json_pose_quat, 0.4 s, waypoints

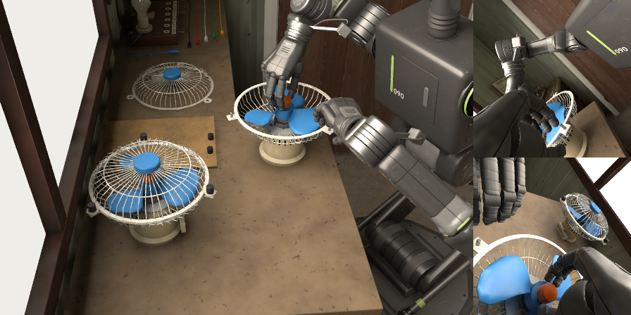R 387 -124 982, 0 -1 -100, 93 37 -1, 32, tips 15 23 124, 24 70 125, 6 70 124, -10 43 56, -22 42 51. L 364 39 987, -9 -50 -86, 35 79 -50, 25, tips 15 -27 125, 21 -67 125, 5 -66 126, -12 -68 121, -27 -69 109. Base. Camera 997 760 1698, -37 -67 -64, -87 48 -1
{"right": {"position": [0.387, -0.124, 0.982], "rotation": [0.002, 0.562, 0.827, -0.004], "gripper": 0.032, "thumb": [0.015, 0.023, 0.124], "index": [0.024, 0.070, 0.125], "middle": [0.006, 0.070, 0.124], "ring": [-0.010, 0.043, 0.056], "little": [-0.022, 0.042, 0.051]}, "left": {"position": [0.364, 0.039, 0.987], "rotation": [0.005, 0.183, 0.947, -0.265], "gripper": 0.025, "thumb": [0.015, -0.027, 0.125], "index": [0.021, -0.067, 0.125], "middle": [0.005, -0.066, 0.126], "ring": [-0.012, -0.068, 0.121], "little": [-0.027, -0.069, 0.109]}, "base": [0.000, 0.000, 0.000]}

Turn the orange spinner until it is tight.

{"right": {"position": [0.388, -0.124, 0.982], "rotation": [-0.002, 0.207, 0.978, -0.003], "gripper": 0.036, "thumb": [0.015, 0.020, 0.124], "index": [0.024, 0.072, 0.125], "middle": [0.006, 0.072, 0.126], "ring": [-0.010, 0.040, 0.065], "little": [-0.021, 0.040, 0.058]}, "left": {"position": [0.365, 0.039, 0.987], "index": [0.021, -0.067, 0.126], "ring": [-0.013, -0.067, 0.121], "little": [-0.028, -0.069, 0.109]}}
